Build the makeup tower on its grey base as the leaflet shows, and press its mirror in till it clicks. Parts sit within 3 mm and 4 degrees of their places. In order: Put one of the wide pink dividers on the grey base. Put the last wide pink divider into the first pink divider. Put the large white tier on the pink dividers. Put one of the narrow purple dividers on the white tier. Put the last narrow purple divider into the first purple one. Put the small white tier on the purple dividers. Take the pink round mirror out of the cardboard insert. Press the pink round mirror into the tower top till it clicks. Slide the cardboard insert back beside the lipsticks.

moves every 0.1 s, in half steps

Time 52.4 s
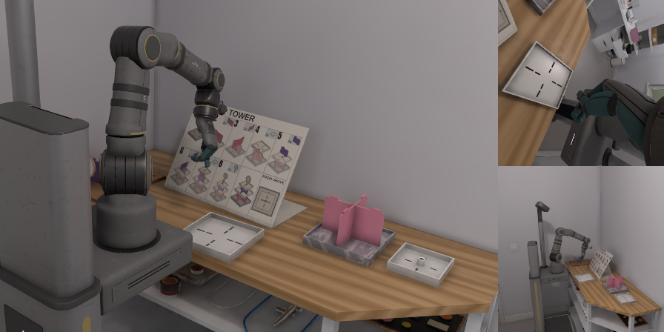C521 R475633601457590504549527417000t528562588i516529597m505527596e444553556

Rt490496501i499498500m499506504
Rt489492504i499502502m499506504 B500494500
Rt488487507i499505504m499506504 B500481500
Rt488482509i499509504m500507504 B500464500
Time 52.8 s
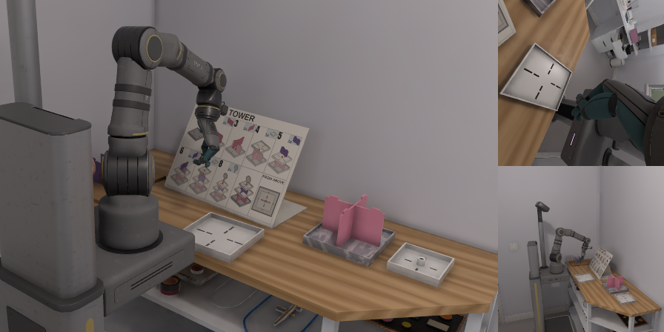C521 R476633600457590503549527417000t526557589i515535602m504533601e446553555

Rt489478511i500511504m499507504 B499451500
Rt490480510i500508502 B499445499
Ri499507502 B499446499
Rt491484509 B500453499
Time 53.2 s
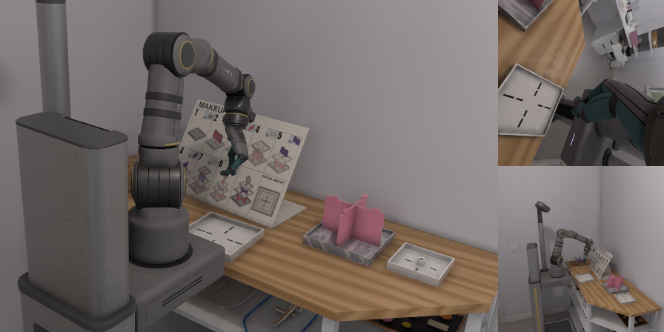C521 R496633586457590504549527417000t526551592i515538604m503540604e463553543

Rt492484510i498507502 B500466500
Rt492484510 B500484500
Rt492485509i498507501
Ri498505500
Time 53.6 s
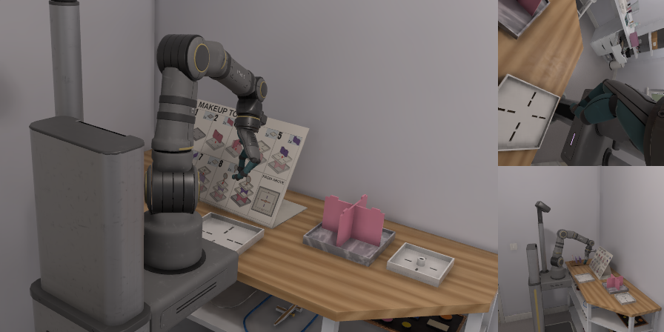C521 R501633582457590504549527417000t523540600i514542605m503540604e471553538

Rt495494503i498504500
Ri498505500
Rt496495502i498505500
Ri498505500
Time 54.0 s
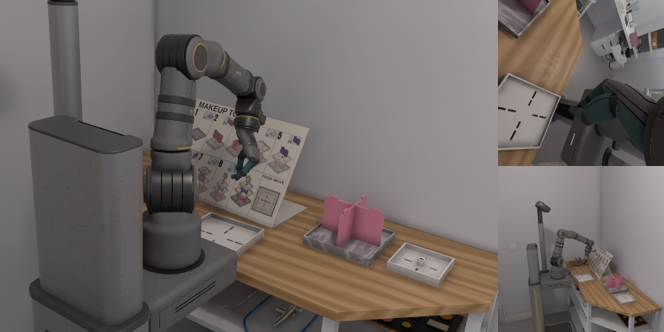C521 R501633582457590504549527417000t521537601i514543605m503540604e470553538

Ri498504500
Ri498504500
Ri498503500
Rt501517492i499492495m501494497
Rt505535475i497478483m502487492
R513498494500504500500t507540464i496473476m502484489
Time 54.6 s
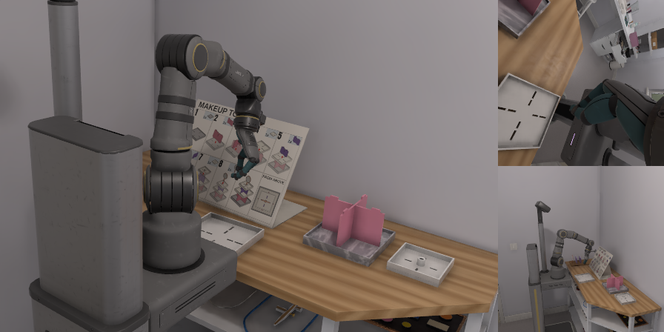C521 R501633582457590504549527417000t523543599i515540604m504535602e470553538

R536494484500512498500t503528476i495480482m501492494
R564490472502522498500t497510493i493495495m500501501
R593490463503532496500t494498503i497501502m499506505
R612494458503540496500t492494505i496509506m499507505
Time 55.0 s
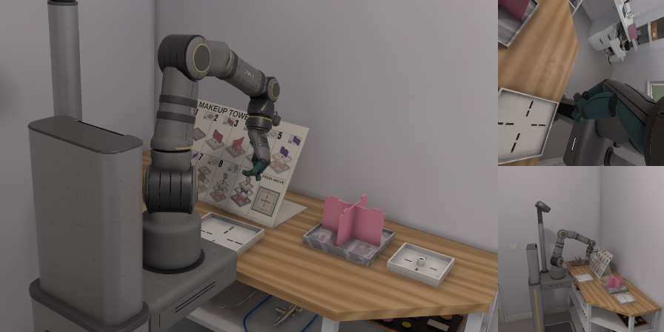C521 R510631578458590509539527412000t531554591i515529597m505529598e472553538

R622498458503542494500t491491506i496512507m499507505
R627504463503544494500t490486508i495514507m499507504
R628512471503542494500t492480510i496514505m499507504
R629520484501544494500
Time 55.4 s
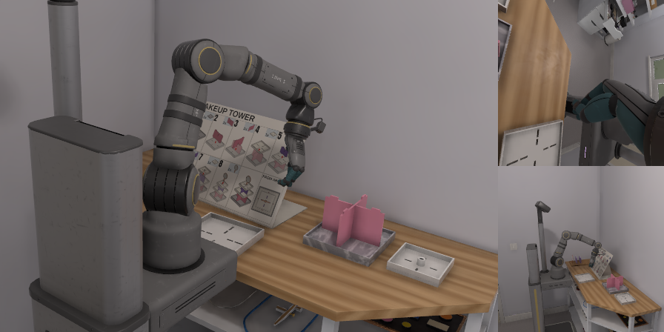C521 R533632572465591521515528405000t524544598i514542604m503538604e479558547

R626528502501542494500t496490505
R623530517501544494500t498504499i497497498m501498499
R620532535502542492500t502528484i497481489m501490494
R608532543501540494500t496495502i498501501m500502500
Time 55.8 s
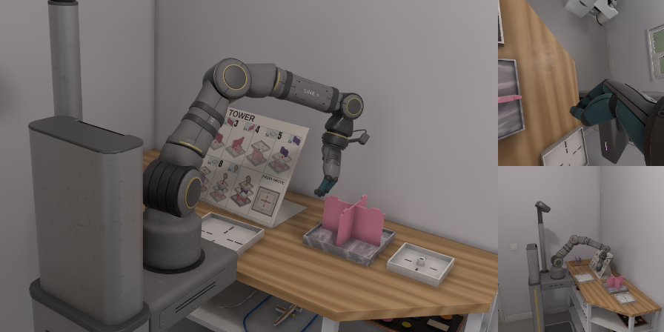C521 R555637574475592530490528405000t520540600i516545604m504537603e495571559

R587536543501534494500t495491504
R559540532503526496500i491502501
R531542518503516496500t496496501i498499500
R511536508t498500500i500498500
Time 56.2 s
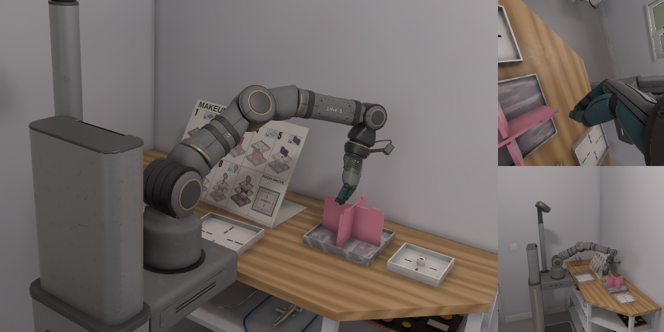C521 R568644580483592534475529408000t516532604i513548606m503542605e508584561

R501522504
Rt499501501
hold
Rt499502501
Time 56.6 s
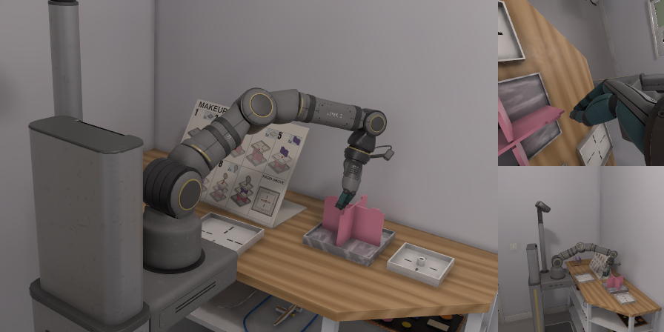C521 R569647581483592534474530408000t515532604i513546606m503542605e508585561

Rt499504500
Rt501520490i500483492m501494497
Rt506538473i497472482m501486492
Rt508542462i492468475m501483489
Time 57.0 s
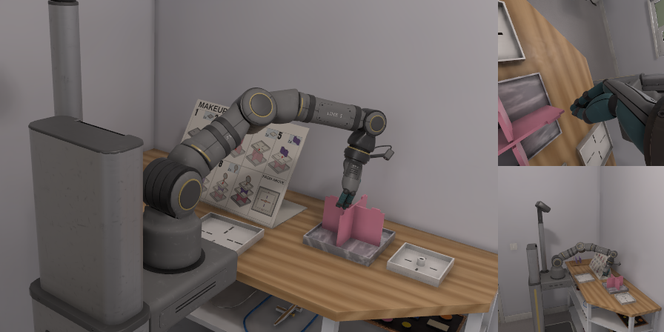C521 R568647581483592534474530408000t514538603i521542605m504540604e508585561

Rt506530475i490483487m501489493
Rt503511492i494493495m500497499
Rt502499502i497499500m500502502
Rt501494505i497504503m499504503
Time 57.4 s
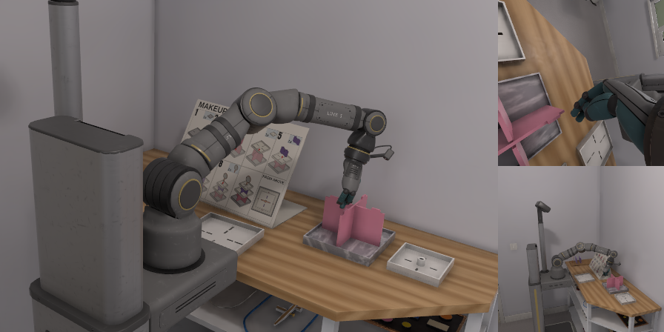C521 R568647581483592534474530408000t513558592i517531599m504531599e508585561

Rt500489506i496507504m499506503
Rt499484508i496509504m499508504
R498500500t500480510i499508503m499508505
Ri501509502m498509505
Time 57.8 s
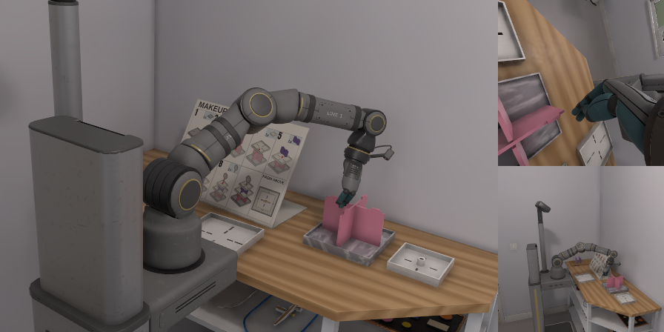C521 R568647581483592534474530408000t511555593i516537603m504532600e508585561

Rt499479511
Rt499479511i501508501
Rt498479511
Rt498479511i501508501m497509503
